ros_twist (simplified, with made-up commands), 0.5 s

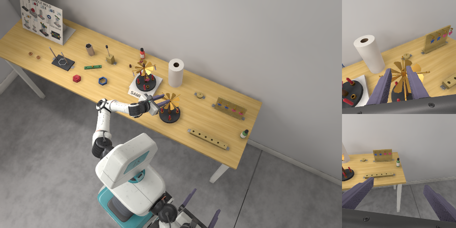R 197 -336 404, 85 9 -53, 5 -99 -10, 128. L 515 218 244, 83 -8 -55, -9 -100 0, 38. Base. Camera -15 -285 1642, 31 27 -91, 68 -73 2

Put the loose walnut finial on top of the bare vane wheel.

right_twist: {linear: {x: 0.000, y: 0.000, z: 0.000}, angular: {x: 0.00, y: 0.00, z: 0.00}}
right_gripper: {position: 0.128}
left_twist: {linear: {x: -0.109, y: 0.177, z: 0.095}, angular: {x: 0.00, y: 0.01, z: 0.18}}
left_gripper: {position: 0.038}
cmd_vel: {linear: {x: 0.000, y: 0.000}, angular: {z: 0.000}}
